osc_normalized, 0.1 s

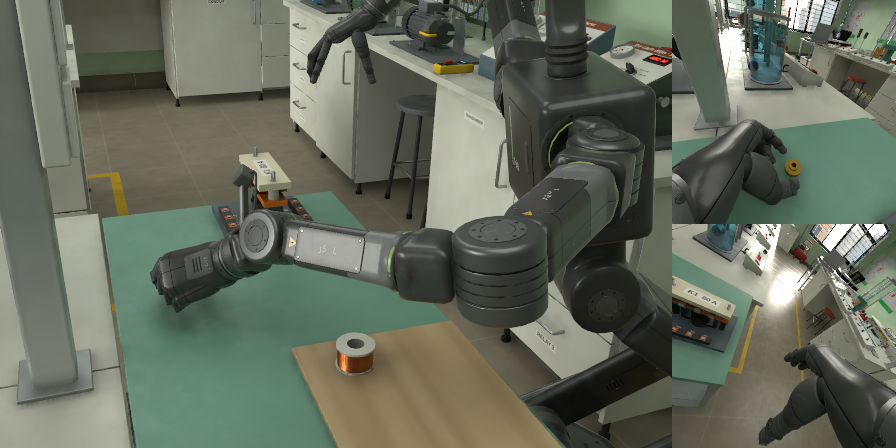R 415 -286 219, 0 0 -100, 100 0 0, 96, tips 15 -12 123, 21 106 124, 4 106 125, -13 107 122, -28 104 102. L 652 215 26, 23 -67 -71, -94 -33 0, 24, tips 15 -19 124, 15 -74 125, 7 -43 74, -10 -40 66, -21 -39 60. Base. Camera 436 1139 556, -1 -91 -42, -100 0 2

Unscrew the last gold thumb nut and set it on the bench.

[0.000, 0.000, 0.000, 0.000, 0.000, 0.000, -1.00, 0.000, 0.000, 0.000, 0.000, 0.000, 0.000, 0.000, 0.000, 0.000, 0.000, 0.000, 0.000, 0.000, 0.000, 0.000, 0.002, -0.009, -0.008, 0.000, 0.000, 0.000, 0.50, 0.000, 0.000, 0.000, 0.000, 0.000, 0.000, 0.000, 0.000, 0.000, 0.000, 0.000, 0.000, 0.000, 0.000, 0.000, 0.000, 0.000, 0.000]
